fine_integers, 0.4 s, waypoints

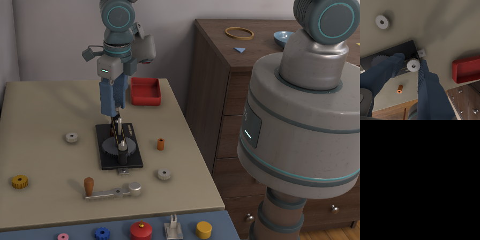R 511 -14 70, -3 -6 -100, -48 -88 7, 37. Base. Camera 523 991 652, -15 -84 -52, -99 11 10
51140,-1389,7014,29809,-7577,-272,3668,0,0,0

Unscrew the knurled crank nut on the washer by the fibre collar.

50380,-893,7075,26444,-15818,-581,3812,-1,3,1
